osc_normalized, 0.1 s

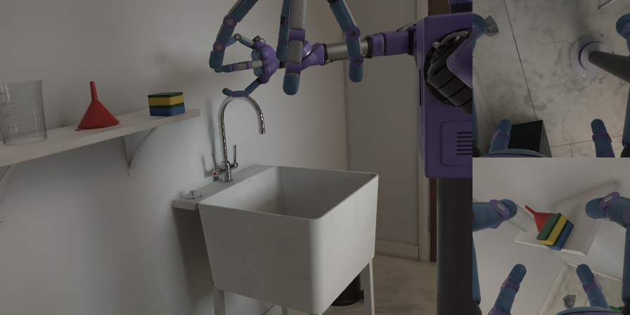R 680 -365 777, 86 51 -6, -7 -1 -100, 120, tips 0 -70 178, 70 0 179, 0 70 179, -70 0 179. L 321 368 805, 22 -12 -97, 25 -95 18, 195, tips 0 110 179, 110 0 179, 0 -110 179, -110 0 179. Camera 158 1131 839, 31 -92 -22, -95 -30 -9

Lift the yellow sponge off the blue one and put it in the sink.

[-0.001, 0.014, -0.027, 0.090, 0.001, -0.077, -0.23, 0.000, 0.000, 0.000, 0.000, 0.000, 0.000, 0.000, 0.000, 0.000, 0.000, 0.000, 0.000, 0.000, 0.000, 0.000, 0.000, 0.000, 0.000, -1.00, 0.000, 0.000, 0.000, 0.000, 0.000, 0.000, 0.000, 0.000, 0.000, 0.000, 0.000, 0.000]
